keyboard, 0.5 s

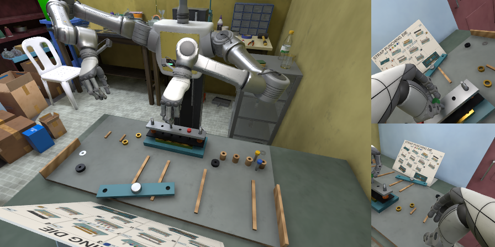R -328 365 645, 33 94 -9, -11 -6 -99, 31, tips 15 27 134, 26 75 135, 7 74 136, -11 43 71. L -47 385 506, -2 100 -2, 35 2 94, 7, tips 16 -38 134, 26 -61 135, 7 -61 135, -11 -46 60. Base. Camera 517, 1 63 78, 100 -2 0

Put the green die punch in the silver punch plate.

L> d1 f25 x7
